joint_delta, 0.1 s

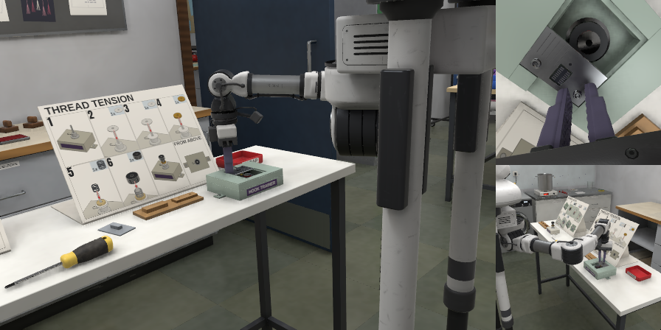R joints 70 91 -85 103 -88 94 166, 717 -167 908, 0 -1 -100, -73 69 -1, 15. Torso joints 612. Camera -114 725 1259, 63 -73 -28, -77 -63 -7

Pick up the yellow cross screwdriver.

R500500500499500500497507
